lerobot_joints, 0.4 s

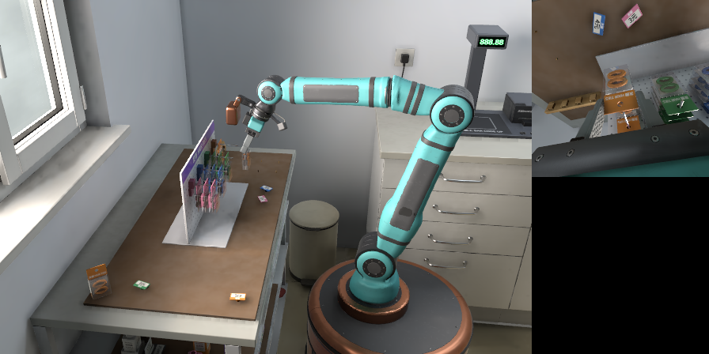R joints 4 -21 115 4 61 -11, 535 -20 1014, 42 4 -91, -9 100 0, 49. Camera 76 1535 1768, 21 -85 -48, -97 -24 -1
{"j1.pos": 4.2, "j2.pos": -20.9, "j3.pos": 114.9, "j4.pos": 4.4, "j5.pos": 61.5, "j6.pos": -10.8, "grip.pos": 44}

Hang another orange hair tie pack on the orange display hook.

{"j1.pos": 4.2, "j2.pos": -20.0, "j3.pos": 114.5, "j4.pos": 4.8, "j5.pos": 60.9, "j6.pos": -11.1, "grip.pos": 43}
